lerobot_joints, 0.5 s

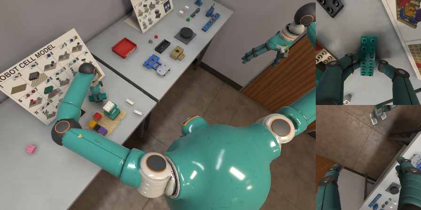R joints 104 102 -59 110 119 -112 -27, 333 -383 344, 1 0 -100, 40 92 0, 126, tips 0 -75 146, 12 74 147, -12 74 147. L joints 72 67 -64 77 -93 82 23, 534 374 20, 0 0 -100, 100 -4 0, 26, tips 0 20 146, 12 -23 147, -12 -23 147. Torso joints 474. Base. Camera 26 295 875, 38 -24 -89, -32 -94 12
{"right_j1.pos": 104.2, "right_j2.pos": 102.3, "right_j3.pos": -59.1, "right_j4.pos": 109.6, "right_j5.pos": 118.8, "right_j6.pos": -112.3, "right_j7.pos": -27.4, "right_grip.pos": 100, "right_thumb_x.pos": 0.0, "right_thumb_y.pos": -74.9, "right_thumb_z.pos": 145.6, "right_index_x.pos": 11.5, "right_index_y.pos": 73.6, "right_index_z.pos": 146.7, "right_middle_x.pos": -11.5, "right_middle_y.pos": 73.6, "right_middle_z.pos": 146.7, "left_j1.pos": 71.7, "left_j2.pos": 66.6, "left_j3.pos": -64.2, "left_j4.pos": 76.7, "left_j5.pos": -92.8, "left_j6.pos": 81.7, "left_j7.pos": 22.8, "left_grip.pos": 21, "left_thumb_x.pos": 0.0, "left_thumb_y.pos": 20.2, "left_thumb_z.pos": 145.5, "left_index_x.pos": 11.5, "left_index_y.pos": -23.1, "left_index_z.pos": 146.7, "left_middle_x.pos": -11.5, "left_middle_y.pos": -23.2, "left_middle_z.pos": 146.7, "t1.pos": 473.9, "forward.pos": 0.0, "left.pos": 0.0, "turn_left.pos": 0.0}

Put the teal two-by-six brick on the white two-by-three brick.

{"right_j1.pos": 104.2, "right_j2.pos": 102.4, "right_j3.pos": -59.1, "right_j4.pos": 109.7, "right_j5.pos": 118.8, "right_j6.pos": -112.3, "right_j7.pos": -27.5, "right_grip.pos": 100, "right_thumb_x.pos": 0.0, "right_thumb_y.pos": -74.9, "right_thumb_z.pos": 145.6, "right_index_x.pos": 11.5, "right_index_y.pos": 73.6, "right_index_z.pos": 146.8, "right_middle_x.pos": -11.5, "right_middle_y.pos": 73.6, "right_middle_z.pos": 146.8, "left_j1.pos": 73.4, "left_j2.pos": 68.0, "left_j3.pos": -63.4, "left_j4.pos": 78.3, "left_j5.pos": -91.7, "left_j6.pos": 84.1, "left_j7.pos": 23.9, "left_grip.pos": 8, "left_thumb_x.pos": 0.0, "left_thumb_y.pos": -12.6, "left_thumb_z.pos": 128.1, "left_index_x.pos": 11.5, "left_index_y.pos": 4.9, "left_index_z.pos": 135.6, "left_middle_x.pos": -11.5, "left_middle_y.pos": 4.9, "left_middle_z.pos": 135.7, "t1.pos": 474.0, "forward.pos": -0.1, "left.pos": 0.1, "turn_left.pos": 0.0}
